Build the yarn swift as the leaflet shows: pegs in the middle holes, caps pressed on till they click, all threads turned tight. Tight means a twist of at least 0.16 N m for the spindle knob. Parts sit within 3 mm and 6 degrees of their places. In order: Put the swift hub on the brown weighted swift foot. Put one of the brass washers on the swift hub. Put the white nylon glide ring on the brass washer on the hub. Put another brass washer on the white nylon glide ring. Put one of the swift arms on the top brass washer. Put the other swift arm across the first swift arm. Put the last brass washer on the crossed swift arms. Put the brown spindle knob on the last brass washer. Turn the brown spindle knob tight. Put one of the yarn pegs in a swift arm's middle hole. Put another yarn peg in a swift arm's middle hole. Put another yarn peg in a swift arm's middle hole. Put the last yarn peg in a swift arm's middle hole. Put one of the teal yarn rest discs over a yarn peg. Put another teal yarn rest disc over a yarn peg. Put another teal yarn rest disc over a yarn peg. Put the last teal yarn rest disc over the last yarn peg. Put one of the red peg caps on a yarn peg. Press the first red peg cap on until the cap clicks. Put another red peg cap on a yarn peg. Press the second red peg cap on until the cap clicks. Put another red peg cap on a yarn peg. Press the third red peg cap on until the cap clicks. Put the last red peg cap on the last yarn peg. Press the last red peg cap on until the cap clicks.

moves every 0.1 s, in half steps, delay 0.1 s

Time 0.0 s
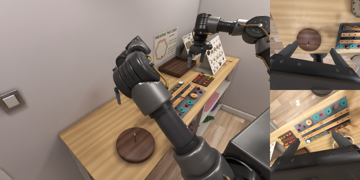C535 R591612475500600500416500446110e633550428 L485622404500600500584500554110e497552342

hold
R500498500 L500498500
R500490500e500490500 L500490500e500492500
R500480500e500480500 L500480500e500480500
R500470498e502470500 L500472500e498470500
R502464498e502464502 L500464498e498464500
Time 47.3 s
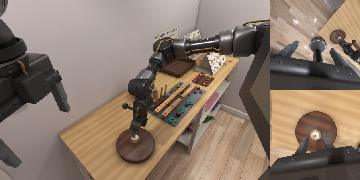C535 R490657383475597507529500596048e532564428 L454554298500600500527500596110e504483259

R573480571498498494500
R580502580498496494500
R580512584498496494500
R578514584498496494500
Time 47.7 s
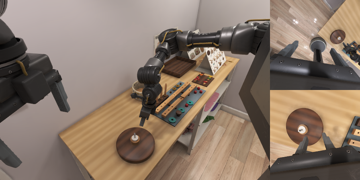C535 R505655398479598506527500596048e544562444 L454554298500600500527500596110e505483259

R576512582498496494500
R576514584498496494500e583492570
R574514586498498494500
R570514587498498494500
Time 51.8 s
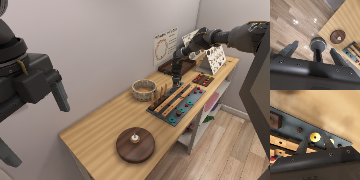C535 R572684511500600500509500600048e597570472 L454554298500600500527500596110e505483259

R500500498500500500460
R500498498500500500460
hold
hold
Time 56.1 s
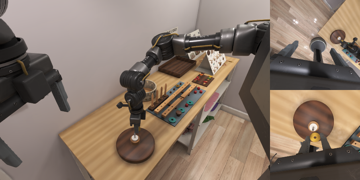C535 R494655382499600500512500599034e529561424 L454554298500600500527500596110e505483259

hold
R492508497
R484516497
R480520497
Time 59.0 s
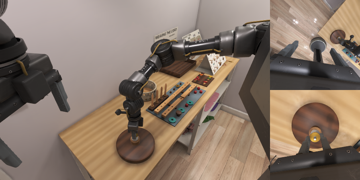C535 R490667381496600500512501599034e529568419 L454554298500600500527500596110e505483259

R502528500501500508500
R500518500
R500510500
hold
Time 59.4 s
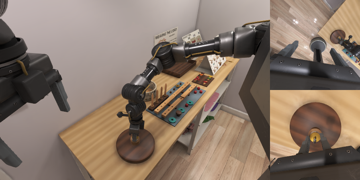C535 R490671381493600500512500599034e530571419 L454554298500600500527500596110e505483259

hold
R500500500500500500512
hold
hold
hold
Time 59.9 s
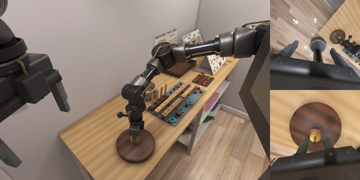C535 R490671381493600500512500599046e530571419 L454554298500600500527500596110e505483259

R502494500
R500476500
R500452502
R506426506500504500500
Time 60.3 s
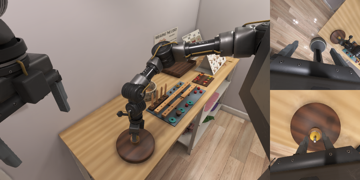C535 R490667381493600501512500599046e530568421 L454554298500600500527500596110e505483259

R513414515500510500500
R530436530500522498500
R545472545500532498500
R552498554500538498500
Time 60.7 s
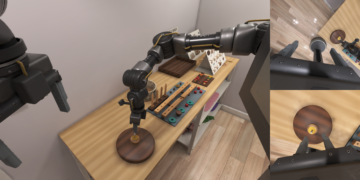C535 R495654386493600502526500597046e533561430 L454554298500600500527500596110e504483259

R552508556500540498500
R550510556500540498500
R552512554498538498500
R552510552498538498500e543504549
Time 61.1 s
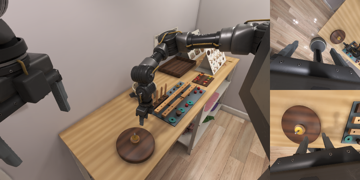C535 R505656398494600503552500585046e541563441 L454554298500600500527500596110e505483259

R552510552498540498500
R550510552500540498500
R554512556500540498500
R552510554500538500500
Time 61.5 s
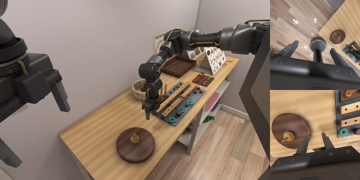C535 R516658409496600504574500567046e551564451 L454554298500600500527500596110e505484259

R552510554498538500500
R550510552498538498500
R552510554498540498500
R552510554500540498500
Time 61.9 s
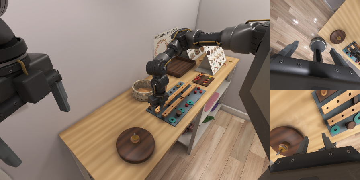C535 R527660420498600503590500544046e563565460 L454554298500600500527500596110e505484259

R552510554500538500500
R552510552498538500500
R550510552498538500500e562492531
R552510554498540500500
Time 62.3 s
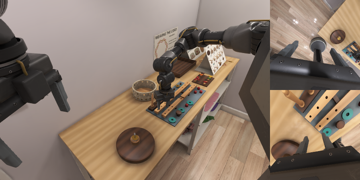C535 R537662431499600503598500518046e576565467 L454554298500600500527500596110e505483259

R550510552498540500500
R552510552498538500500
R550508554500538500500
R552510554500538500500
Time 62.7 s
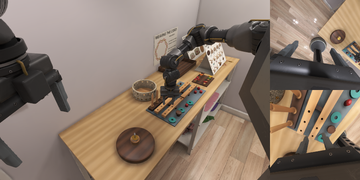C535 R548664442500600502599500490046e590564472 L454554298500600500527500596110e504483259

R550510554498540500500
R550510552498540500500
R550508554500538500500
R552510552500538500500
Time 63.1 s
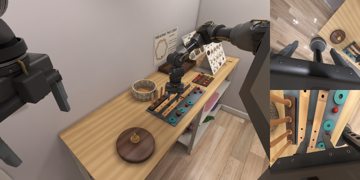C535 R558666453501600501593500463046e603562474 L454554298500600500527500596110e504483259

R552510554498538502500
R550510552498538502500
R547508547500536500500
R537506537500528500500
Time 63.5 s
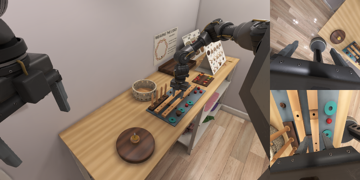C535 R568668464500600500579500439046e614559475 L454554298500600500527500596110e504483259

R524504528500520500500
R513502513500510500500
R504500504
hold
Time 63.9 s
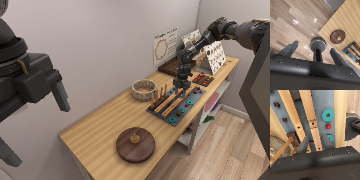C535 R572669467500600500573500432046e617558475 L454554298500600500527500596110e504483259

hold
R500522500
R500542500
R502556500
R502554500e474524496
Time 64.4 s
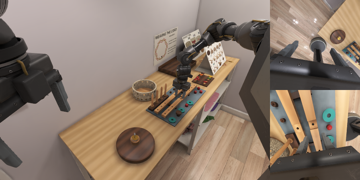C535 R571675467500600500573500432046e614562475 L454554298500600500527500596110e504483259

R502544500
R498528500
hold
hold
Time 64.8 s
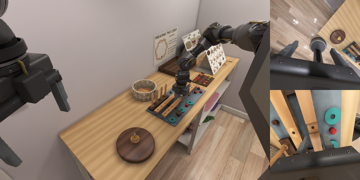C535 R571683467500600500573500432046e610565474 L454554298500600500527500596110e505484259

R502500500
hold
hold
R500498500500500500460
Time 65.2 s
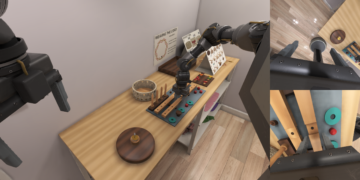C535 R572683467500600500573500432046e611565474 L454554298500600500527500596110e505484259

R500498500500500500460
R500498500500500500460
hold
R500500500
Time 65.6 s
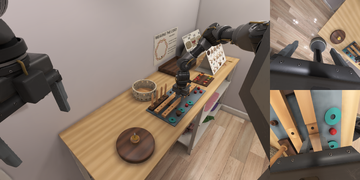C535 R572683468500600500573500432031e611565474 L454554298500600500527500596110e505484259

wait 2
R500480500
R496458498
R487432491
R473420480
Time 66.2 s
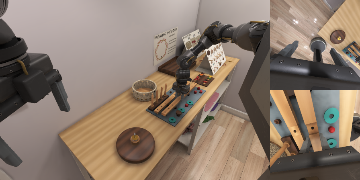C535 R571675467500600500573500432031e613561475 L454554298500600500527500596110e505484259

R446424464
R424442448
R408464437
R402482435e405512489
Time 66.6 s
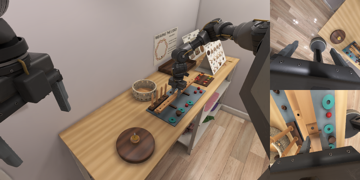C535 R557663457500600500573500432031e605560475 L455554298500600500527500596110e505484259

R403490431
R405490429
R409488427
R409488423
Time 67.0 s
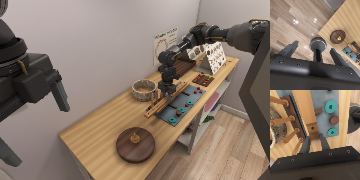C535 R537661443500600500573500432031e584564470 L454554298500600500527500596110e505483259

R413488424
R412488419
R416488420e404500447
R418490416e400484441
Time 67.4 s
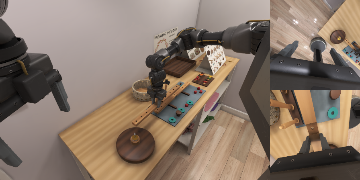C535 R520659427500600500573500432031e564566460 L454554298500600500527500596110e505483259

R418488416e403484433
R422488414e415496430
R424488412e419500424
R424488410e422490418
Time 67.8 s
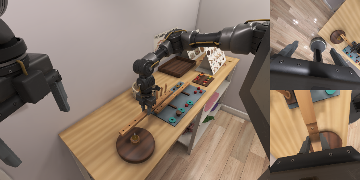C535 R504657409500600500573500432031e545564445 L454554298500600500527500596110e505484259

R424488410e422478410
R426486408e431482407
R432488411e443492408
R438488415e450498408
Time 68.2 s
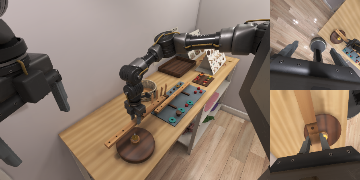C535 R489655391501600500573499432031e531562426 L454554298500600500527500596110e504483259

R449490432e462496421
R466492449e472496440
R484496477
R497498492
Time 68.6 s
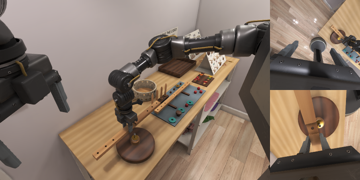C535 R481654380500600500573500432031e525561413 L454555298500600500527500596110e505484259

hold
hold
hold
R500498500
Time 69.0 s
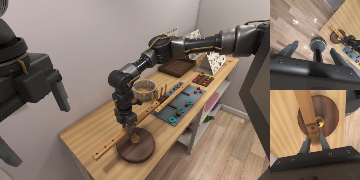C535 R481654380500600500573500432031e525561414 L454554298500600500527500596110e505484259

hold
R504504494
R511512485
R516518475
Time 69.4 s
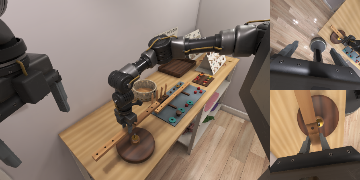C535 R482655378500600500574500432031e525562413 L454554298500600500527500596110e505484259

R516518475
R513516481
R509514491
R502512498
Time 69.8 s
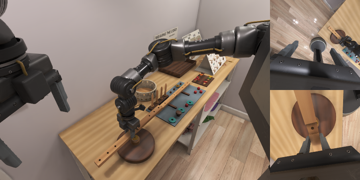C535 R484658374500600500574500432031e525565412 L454554298500600500527500596110e505484259

R500512500
R500510500
R502510500
R502510500
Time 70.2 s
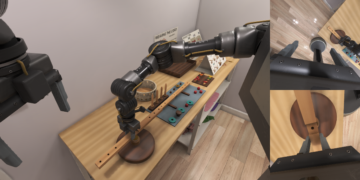C535 R484661375500600500573500432031e525567411 L454554298500600500527500596110e505484259

R500512500
R500512500
R500512500
R500510500
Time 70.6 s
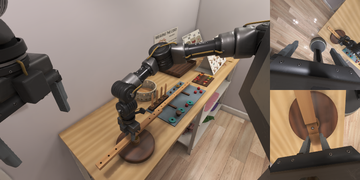C535 R484664375500600500574500432031e525568410 L454554298500600500527500596110e505484259

hold
hold
hold
R502510500
R502522500
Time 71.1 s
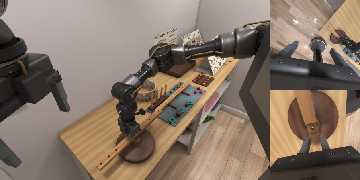C535 R484665375500600500574500432031e525569410 L454554298500600500527500596110e505484259

R502524500
R500516500
R500508500
hold
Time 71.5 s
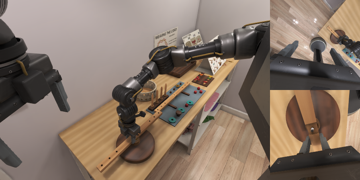C535 R484669375500600500573500432031e526572408 L454554298500600500527500596110e505484259

hold
R502498500500500500513
hold
hold
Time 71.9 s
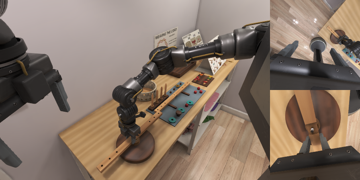C535 R484669375500600500573500432038e526572409 L454554298500600500527500596110e505484259

hold
R500496500
R500476500
R502452500
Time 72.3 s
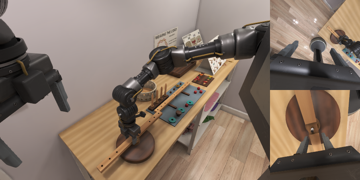C535 R484668375500600500574500432044e526571409 L454554298500600500527500596110e505484259

R512426507500494500500
R527420516500486498500e505444546
R548444530500476500500e515454563
R565482539500466500500
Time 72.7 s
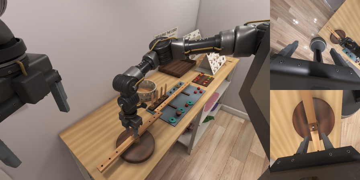C535 R489654378500600500579500439044e527561418 L454554298500600500527500596110e505483259

R575504548500460498500
R569508549500458498500
R565508549500460498500
R561508546500460498500
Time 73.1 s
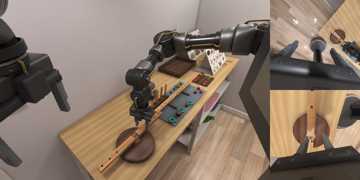C535 R503655387500600500593500464044e534560432 L454554298500600500527500596110e505484259

R559508548500460498500
R557506548500460500500
R553506550498460500500
R549508550500460500500
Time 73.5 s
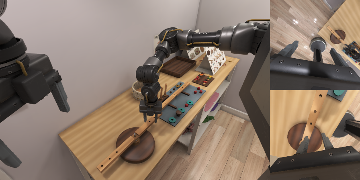C535 R515656397500600500600500492044e543560444 L454554298500600500527500596110e505484259

R546508551500460500500
R545508549500460500500e541490541
R543506549500460498500
R541506549500460498500
